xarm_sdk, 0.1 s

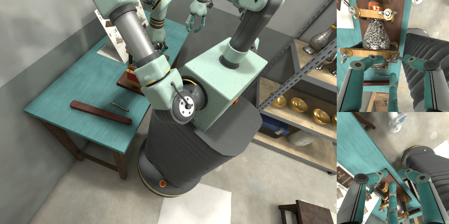R 385 -338 1030, 0 0 -100, -76 65 0, 28, tips 0 -22 147, 19 11 147, -19 11 147. L 365 -12 1003, 0 0 -100, -52 -85 0, 50, tips 0 35 147, 28 -16 147, -28 -16 147. Base. Camera -83 478 1522, 27 -50 -83, -71 -68 18
right.set_servo_cartesian([385.1, -338.2, 1030.3, -179.8, 0.1, -130.2])
right.set_gripper_position(166)
right.move_thumb(0.0, -21.7, 146.8)
right.move_index(19.0, 11.0, 146.6)
right.move_middle(-19.2, 10.5, 146.8)
left.set_servo_cartesian([364.8, -11.7, 1003.3, 179.9, -0.2, -31.6])
left.set_gripper_position(299)
left.move_thumb(0.0, 34.6, 146.7)
left.move_index(27.9, -16.0, 147.0)
left.move_middle(-27.9, -15.9, 146.8)
base.move(0.0, 0.0, 0.0)

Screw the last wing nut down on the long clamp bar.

right.set_servo_cartesian([385.1, -337.5, 1030.4, -179.7, 0.0, -130.3])
right.move_thumb(0.0, -21.4, 146.1)
right.move_index(18.2, 10.3, 146.4)
right.move_middle(-18.8, 11.0, 146.8)
left.set_servo_cartesian([362.8, 21.8, 996.3, 180.0, -0.2, -9.1])
left.set_gripper_position(414)
left.move_thumb(0.0, 42.6, 146.7)
left.move_index(36.5, -21.3, 147.1)
left.move_middle(-36.5, -21.1, 146.7)
base.move(-0.1, 0.1, 0.0)
